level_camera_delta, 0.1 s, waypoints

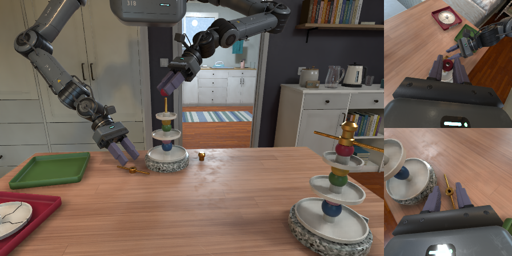R -193 309 664, 66 64 -39, -51 0 -86, 38. L -82 103 724, -59 64 -49, -64 0 77, 27. Base. Camera 1186, 0 30 95, 100 -1 0

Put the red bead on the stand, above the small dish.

R500499501500499500500 L500513501499500499485 B500500500
